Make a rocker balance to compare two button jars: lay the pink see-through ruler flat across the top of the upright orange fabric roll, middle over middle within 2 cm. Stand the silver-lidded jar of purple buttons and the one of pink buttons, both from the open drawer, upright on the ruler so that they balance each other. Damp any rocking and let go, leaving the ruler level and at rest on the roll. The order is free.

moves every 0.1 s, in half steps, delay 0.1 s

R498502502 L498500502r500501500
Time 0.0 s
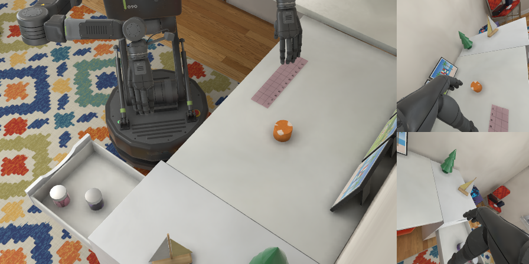C554 R457794501500600500512500401096t515488623i521606624m504606625r487607622l472604602e375746531 L567781539500600500488500599096t515512623i521394624m504394625r487393622l472396602e584780624

R482514497500504500500t500506501i500494501m500494500r500494500l500496502 L501512508500494500500t500499500i500503501r500505500l500503502
R457536488498510500500t500511501i500489501m500488500r500488500l500491504 L505532519500486500500t500488503i500506502m500503501
R432556480498518500500t500508501i500493501m500489500 L509550530500478500500t500498501i500502501m500503500r500502500l500501501
R419568476496520501500t500506500i500495500m500495500r500495500 L512556535498472498500t500491502i500504501m500502500r500501500l500501501
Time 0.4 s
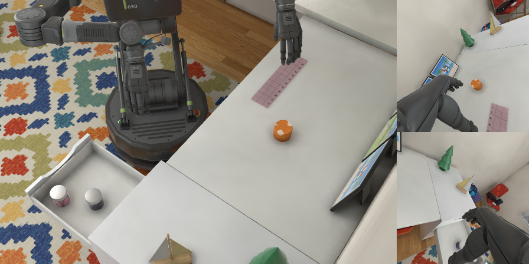C554 R453798499500600500508500400087t515496624i521597626m504598625r488598622l472598605e372748532 L568785542499600500482500598095t515506625i521398626m504395626r488398622l472398604e583784623

R413572473496522501500t500505501r500498500l500499501 L514560537500470498500t500481502i500509502m500504500e476568522
R411576472496522501500t500513501i500493501m500498500 L514564539500470500500t500499500i500498499m500500499e477552539
R411574472498522502500t500502500i500499500m500499500 L515564539500470500500t500494501i500499500m500503500e479538549
R411574472498522502500t500507500i500497500m500497500 L516564537500468498500t500513498i500492498m500501500e479532553
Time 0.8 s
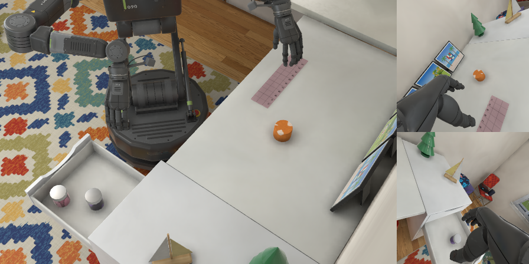C554 R433814492499600497491497400072t515506625i521591626m504594625r488595622l472596607e359757535 L571799550500600499460501591083t515499626i521404627m504398625r488398622l472399604e576802631

R413574473496522501500t500494499i500502499m500499500 L514564537500468498500m500501500e474534546
R411574472496524501500m500501500 L514564537500470498500
R411576472496524501500m500501500 L514566539500470500500i500497499
R412574470496524501500t500497500i500501500 L514568537500470500500
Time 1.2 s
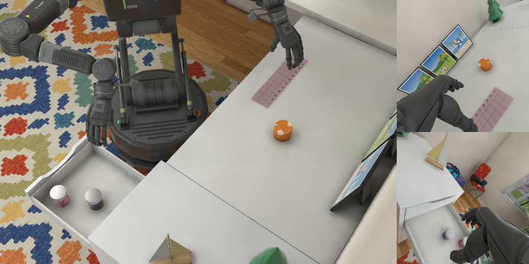C554 R416829486497600495475495403078t515501624i521593625m504594625r488594622l472596607e350764538 L574812557500600499441501581092t515507625i521402627m504399625r488398622l472399604e569811640

R413574473496522501500 L514570537500470498500
R413574473496522501500 L514574535500472498500
R411576472496522501500 L511578530500474498500
R411576472496522501500 L510578524500478500500
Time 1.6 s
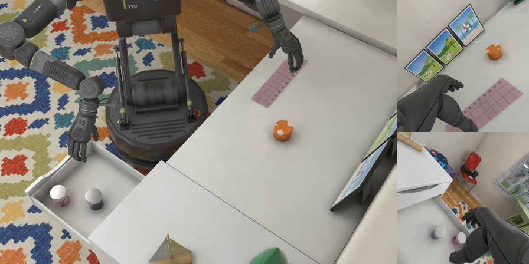C554 R401842481496600494462492408079t515500625i521594625m504594625r488594622l472596607e346770541 L577824563501600499427502569092t515507624i521402627m504399625r488398622l472399604e562818646

R413574473496522499500 L505570517500486500500
R414574471496522499500 L504562511500492500500
R414576471496522501500 L501544506
R415578473496522501500
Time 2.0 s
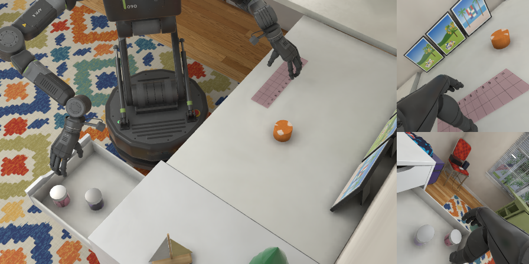C554 R383856475495600492448490415079t515500625i521594625m504594625r488594622l472596607e343777544 L578837566501600499421501562092t515507624i521402627m504399625r488398622l472399604e553823653

R423582474496520501500
R433590478498518502500e519536495
R454586484498512502500
R475572492 L500502500
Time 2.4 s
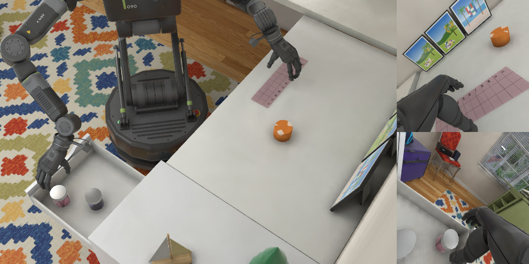C554 R368875470492599491437488423079t515500625i521594625m504594625r488594622l472596607e346787544 L578839566501600499421501562092t515507624i521402627m504399625r488398622l472399604e552824654

R490550498498504500500
R496528501
hold
R500502500
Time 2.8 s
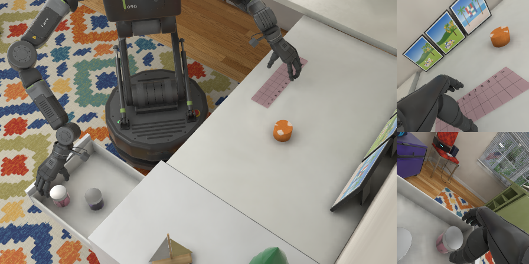C554 R366882469492599491436488424079t515500625i521594625m504594625r488594622l472596607e349791544 L578839566501600499421501562092t515507624i521402627m504399625r488398622l472399604e552824654

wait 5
R500502500
hold
L500504502
hold
hold
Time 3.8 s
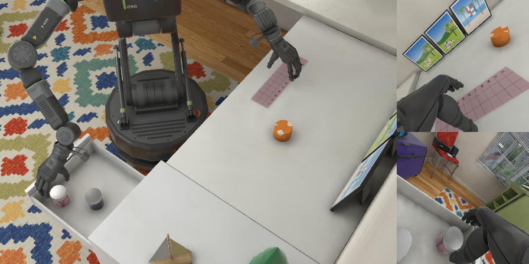C554 R366882469492599491436488424079t515500625i521594625m504594625r488594622l472596607e349791544 L578839566501600499421501562092t515507624i521401626m504399625r488398622l472399604e551824654

Li500496499m500501500l500498499
L498512500i500497499r500501500l500501500
L500530500498500500500t500494501i500499499m500502500
L500542502t500499500i500499500m500501500l500501500
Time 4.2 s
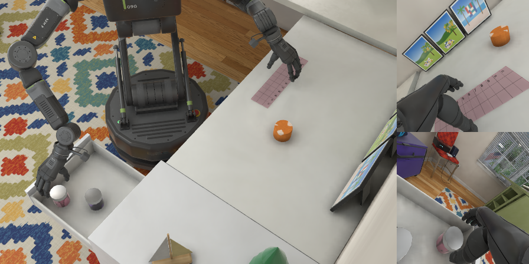C554 R366882469492599491436488424079t515500625i521594625m504594625r488594622l472596607e349791544 L578840566501600499421502562093t515507624i521399626m504400625r488399622l472399604e551824654

L500540502t500497500i500501500m500501500l500500501
L498526502t500503499m500499500
L500514502
L500508500
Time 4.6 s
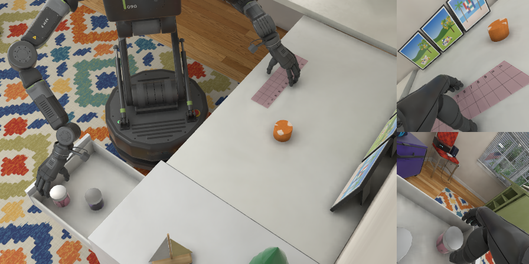C554 R366882469492599491436488424079t515500625i521594625m504594625r488594622l472596607e349791544 L578847566501600498421502562091t515506624i521400626m504400625r488399622l472400605e547826656

L500506500t500501500
hold
hold
hold
R498524498500496500500t500502500i500498500m500498500r500498500l500499500
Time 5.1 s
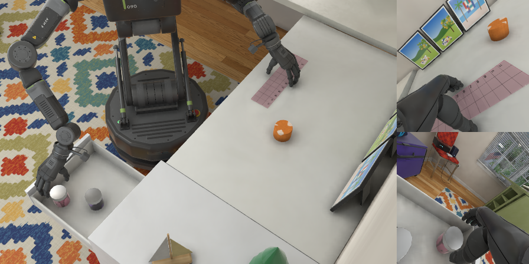C554 R366882469492599491436488424079t515500625i521594625m504594625r488594622l472596607e349791544 L578847566501600498421502562092t515506624i521400626m504400625r488399622l472400605e547826656

R497544493500492500500t500504500i500497500m500499500l501498501 L500502502
R497556495t500501500i500499500m500499500l500501500
R496554497l500499501
R498548500l500499500
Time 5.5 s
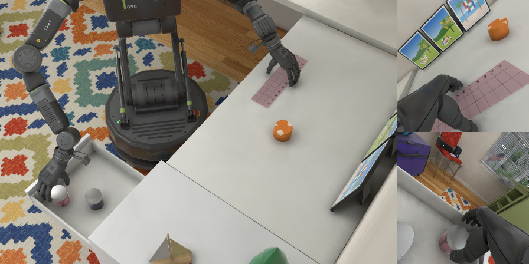C554 R366891468493599491438488422076t515502625i521592625m504593625r488593622l472595607e353796544 L578847566501600498421502562091t515506624i521400626m504400625r488399622l472400605e547826656

R500540500
R500524500
hold
hold
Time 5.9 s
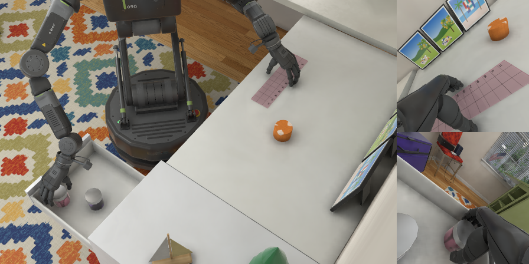C554 R366896468493599491438488422076t515501625i521592625m504593625r488593622l472594607e356800544 L578847566501600498421502562091t515506624i521400626m504400625r488399622l472400605e547826656

Rt500502500i500497500m500497500r500497500l500491502 Lt500498500i500502500m500503500r500503500l500499499
Rt500507500i500491500m500492500r500492500l500485502 Lt500492500i500507500m500509500r500509500l500503501
Rt500511500i500488500m500488500r500488500l500483502 Lt500488500i500511500m500512500r500512500l500505502
Rt500511500i500488500m500488500r500488500l500487500 Lt500488500i500510499m500512500r500512500l501507504
Rt500510500i500488500m500488500r500488500l500495500 L500502500500500498500t500487500i500510499m500512500r500512500l501510504
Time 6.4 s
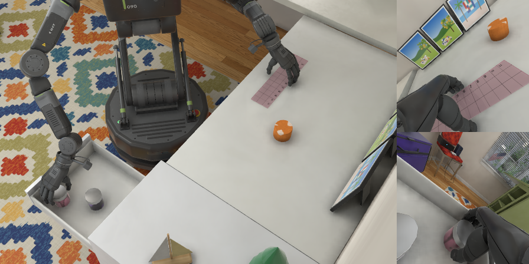C554 R366896468493599490438488422059t515509625i521582625m504583625r488583622l472578609e356800544 L578847566501600499421502562076t515500624i521409626m504409625r488409622l472404606e547826656

R500504500t500498500i500499500m500495500l500501500 Lt500487500i500511500m500512500r500512500l501513503
Rt500506500i500498500m500500499r500498500l500504500 Lt500498500i500501500m499500500r500505500l500509501
Rt501515498i500496499m500500499 L500506500t500491500i500503500m500501500r500502500l500506500
Rt501521497i500492499m500498499 Lt501491500i500502500m500502499
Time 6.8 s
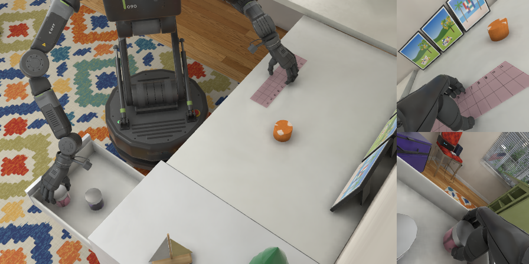C554 R366896468493599490438488422055t515509625i521579626m504579626r488574622l472576609e356800544 L578847566502600499422502562061t515493624i521419625m504416626r488421622l473417609e547826656

R500502500t501518498m500495499 Lt501488500i500505500m500504500r500502500l500503500
Rt501519498i499487499m500491499r500497500l501497500 Lt501488500i500505500
Lt501489500i500506500m500505500
Lt501488499m500505499
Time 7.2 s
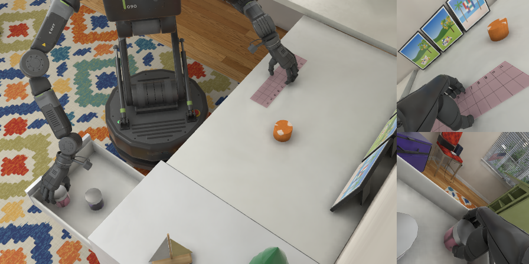C554 R366897468493599490438488422053t515513624i521580626m504581625r488574622l472576609e356800544 L578846566502600499422502562058t515490624i521419625m504416625r488422622l473420609e548826656

Rt501519497 Lt501486499i500507499
Lt501485499
Lt501484498i500508499m500506499
R500504500 Lt501483498
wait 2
R500492500 L500500500
R500476500 L500494500
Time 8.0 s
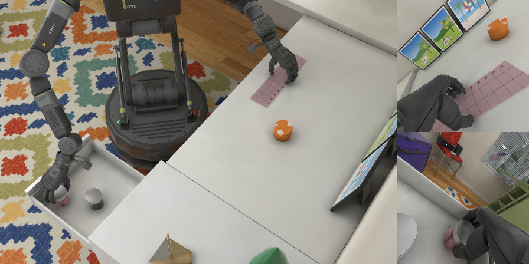C554 R366896468493599490438488422052t515512624i521579626m504580626r488573622l473575609e356800544 L578847566502600499421502562058t515490624i521418625m504416625r488422622l473420609e548826656

R500458498 L500484500
R500446500 L500472502
R500436500 L500458502
R500436500 L500446500
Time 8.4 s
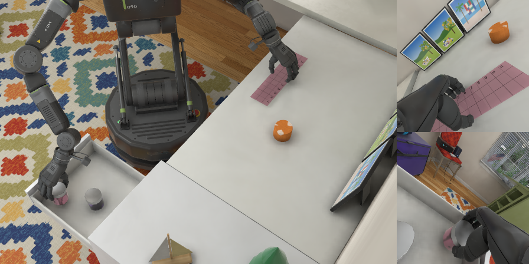C554 R366888468493599490438488422052t515513624i521579626m504580626r488573622l473575609e352795544 L578843566502600499421502562058t515490624i521418625m504416625r488422622l473420609e549826655

R500440500 L500442500
R498448502 L500446502
R500466500 L500464502
hold
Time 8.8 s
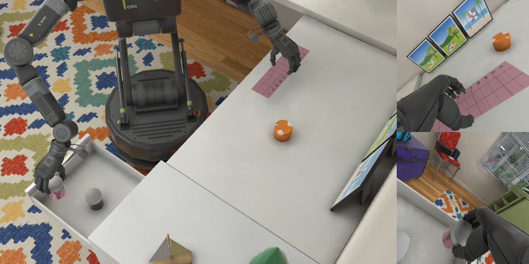C554 R366876468493599490438488422051t515513624i521580626m503578625r488573622l473575609e346788545 L578832566502600499421502562058t515490624i521418625m504416625r488422622l473420609e554823652

hold
Rt500519497i500487498m501495499
hold
R516492503500498500500 L499500494500504500500
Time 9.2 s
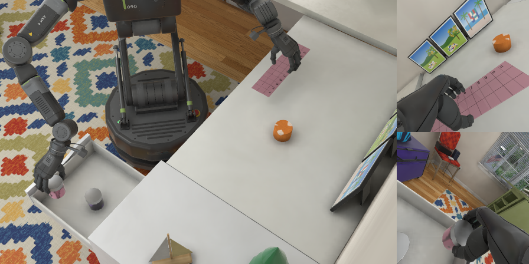C554 R366876468493599490438488422051t515513624i521579626m504579625r488573622l473575609e346787545 L578831566502600499421502562058t515490624i521418625m504416625r488422622l473420609e555823651

R548474506500496500500 L498498479500510500500
R576456505500492500500 L496496465500514500500
R592448506500492500500e522472477 L497494457500518500500
R598448509502492500500e529472475 L494494450500520500500
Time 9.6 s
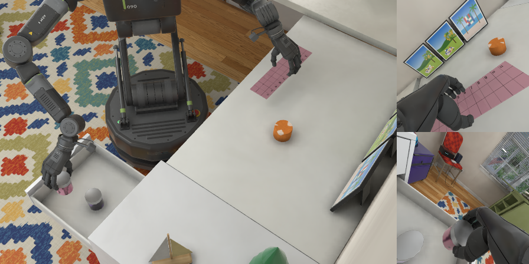C554 R376870469493599490441488420051t514513624i522579626m504579625r488573622l473575609e347785543 L578830561502600499426502567058t515490624i521418625m504416625r488422622l473420609e557822648

R600446509502492500500e533472473 L495494446498524500500
R598446509502492500500 L494494442498524500500
R598446509500492500500 L492496440500526500500
R600444509500490500500 L491496437500526500500
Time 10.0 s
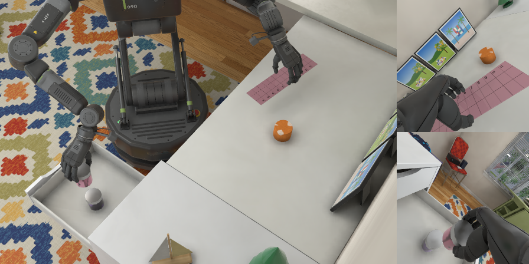C554 R396859471493599491446488417051t514513624i522579626m504579625r488573622l473575609e354781538 L577829550501600499438502578058t515490624i521418625m504416625r488422622l473420609e563818641

R598446509500490500500 L493498438498526500500e532470459
R596446509500492500500t502519498 L492496440498526500500e530470458
R598446509502492498500 L493498438500528500500
R598446509502490498500 L493498438500526502500
